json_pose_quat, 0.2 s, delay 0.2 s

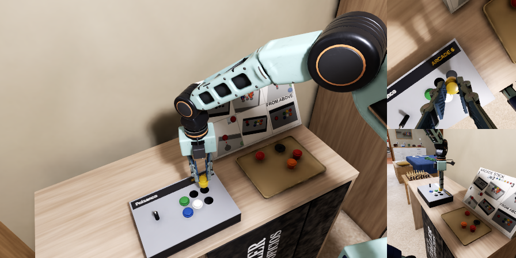R 423 405 135, 0 -1 -100, -10 -100 1, 24. Base. Camera -114 461 817, 74 -6 -67, -17 -98 -10
{"arm": {"position": [0.423, 0.405, 0.135], "rotation": [0.006, 0.999, -0.048, -0.001], "gripper": 0.024}, "base": [0.000, 0.000, 0.000]}

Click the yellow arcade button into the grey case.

{"arm": {"position": [0.422, 0.440, 0.117], "rotation": [0.000, 0.998, -0.068, -0.002], "gripper": 0.015}}
